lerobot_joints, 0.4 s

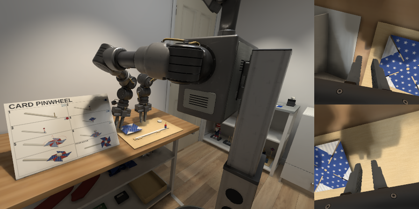R joints 92 -4 -122 79 -59 8 3, 524 -11 54, 0 0 -100, -14 -99 0, 20. L joints 93 7 -125 84 -69 2 -22, 549 174 57, 3 24 -97, -14 -96 -24, 20. Torso joints 789. Base. Camera -168 638 458, 63 -72 -29, -74 -67 5
{"right_j1.pos": 92.4, "right_j2.pos": -4.5, "right_j3.pos": -121.9, "right_j4.pos": 78.7, "right_j5.pos": -58.7, "right_j6.pos": 8.2, "right_j7.pos": 2.7, "right_grip.pos": 18, "left_j1.pos": 93.2, "left_j2.pos": 7.4, "left_j3.pos": -124.5, "left_j4.pos": 83.5, "left_j5.pos": -69.5, "left_j6.pos": 1.8, "left_j7.pos": -22.0, "left_grip.pos": 18, "t1.pos": 788.9, "forward.pos": 0.0, "left.pos": 0.0, "turn_left.pos": 0.0}

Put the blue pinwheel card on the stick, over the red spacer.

{"right_j1.pos": 89.7, "right_j2.pos": -5.1, "right_j3.pos": -123.1, "right_j4.pos": 76.3, "right_j5.pos": -57.5, "right_j6.pos": 6.9, "right_j7.pos": 1.5, "right_grip.pos": 18, "left_j1.pos": 90.6, "left_j2.pos": 6.8, "left_j3.pos": -125.2, "left_j4.pos": 80.6, "left_j5.pos": -67.8, "left_j6.pos": 0.8, "left_j7.pos": -23.0, "left_grip.pos": 18, "t1.pos": 788.9, "forward.pos": 0.1, "left.pos": 0.0, "turn_left.pos": 0.0}
